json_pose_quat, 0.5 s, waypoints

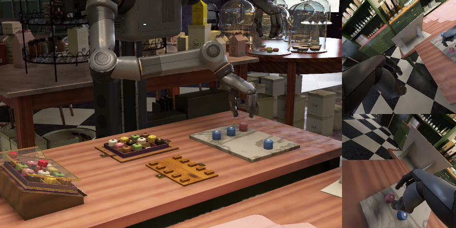R 583 -71 72, 1 1 -100, 94 34 1, 19, tips 17 22 124, 26 71 125, 6 44 75, -13 40 66. L 451 244 291, 0 0 -100, -100 0 0, 32, tips 17 -23 124, 26 -71 125, 6 -71 124, -15 -72 121. Camera 1509 -1359 506, -67 69 -27, 72 70 -1
{"right": {"position": [0.583, -0.071, 0.072], "rotation": [0.003, 0.573, 0.820, 0.005], "gripper": 0.019, "thumb": [0.017, 0.022, 0.124], "index": [0.026, 0.071, 0.125], "middle": [0.006, 0.044, 0.075], "ring": [-0.013, 0.040, 0.066]}, "left": {"position": [0.451, 0.244, 0.291], "rotation": [0.000, 0.707, -0.707, 0.000], "gripper": 0.032, "thumb": [0.017, -0.023, 0.124], "index": [0.026, -0.071, 0.125], "middle": [0.006, -0.071, 0.124], "ring": [-0.015, -0.072, 0.121]}}

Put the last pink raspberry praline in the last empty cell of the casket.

{"right": {"position": [0.583, -0.071, 0.046], "rotation": [0.004, 0.569, 0.822, 0.007], "gripper": 0.016, "thumb": [0.017, 0.024, 0.124], "index": [0.026, 0.067, 0.125], "ring": [-0.013, 0.041, 0.066]}, "left": {"thumb": [0.017, -0.022, 0.124], "ring": [-0.015, -0.071, 0.121]}}
